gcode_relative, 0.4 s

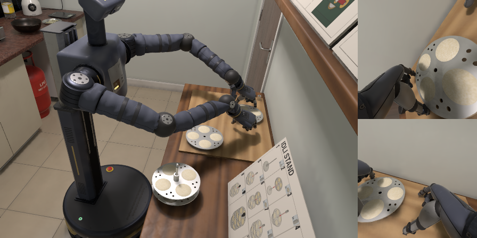R 702 134 848, 1 45 -89, 100 0 1, 64, tips 19 -9 124, 15 98 126, 6 44 74, -10 40 66, -21 38 55. L 707 348 831, -1 37 -93, -100 -5 -1, 63, tips 15 6 124, 15 -100 125, 6 -44 74, -10 -40 66, -21 -38 55. Base. Camera 573 -967 1617, -14 80 -58, 98 21 5

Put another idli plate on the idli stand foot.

T1 G91 G1 X0.0 Y0.0 Z0.0 A0.0 B0.0 C0.0 S64.5
T2 G91 G1 X-8.1 Y-35.8 Z0.1 A0.0 B0.0 C0.0 S61.7
